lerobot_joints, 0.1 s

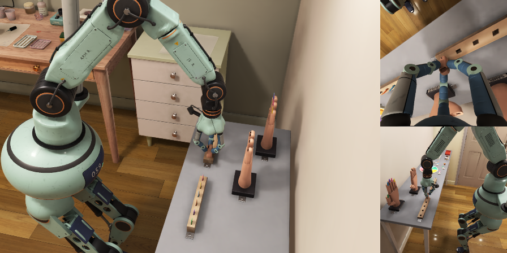R joints -16 28 110 -4 34 -13, 428 129 65, 0 0 -100, 84 54 0, 17, tips 0 -16 146, 15 7 146, -15 9 146. Torso joints 257. Base. Camera 588 -789 938, -19 74 -64, 97 25 1
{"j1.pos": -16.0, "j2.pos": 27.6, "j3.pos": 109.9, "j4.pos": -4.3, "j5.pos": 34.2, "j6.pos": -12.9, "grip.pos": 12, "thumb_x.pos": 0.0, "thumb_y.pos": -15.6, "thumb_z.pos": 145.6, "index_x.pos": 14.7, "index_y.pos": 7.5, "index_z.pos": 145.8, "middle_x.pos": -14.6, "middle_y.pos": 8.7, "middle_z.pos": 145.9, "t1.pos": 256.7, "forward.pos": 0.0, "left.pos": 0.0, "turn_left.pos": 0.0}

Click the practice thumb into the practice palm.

{"j1.pos": -16.0, "j2.pos": 27.6, "j3.pos": 109.9, "j4.pos": -4.3, "j5.pos": 34.2, "j6.pos": -12.9, "grip.pos": 1, "thumb_x.pos": 0.0, "thumb_y.pos": -5.7, "thumb_z.pos": 141.1, "index_x.pos": 2.4, "index_y.pos": 1.6, "index_z.pos": 139.2, "middle_x.pos": -2.4, "middle_y.pos": 1.2, "middle_z.pos": 139.2, "t1.pos": 256.7, "forward.pos": 0.0, "left.pos": 0.0, "turn_left.pos": 0.0}
